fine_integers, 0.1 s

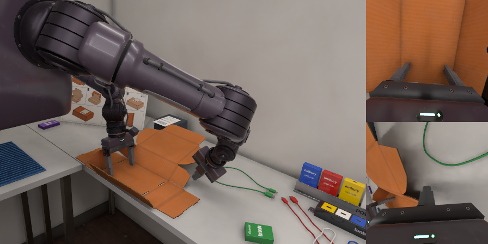R 551 -177 826, 14 57 -81, 1 -82 -58, 0. L 412 65 816, 0 -20 -98, -100 -1 0, 90. Base. Camera -207 -678 1387, 74 57 -37, 63 -77 8
55056,-17652,82628,-25228,478,-1745,0,41248,6504,81633,21264,-21074,2107,8953,0,0,0

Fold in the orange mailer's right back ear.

53689,-16024,82778,-25299,516,-1873,0,41283,6578,80669,21233,-21026,2110,8994,5,2,-6
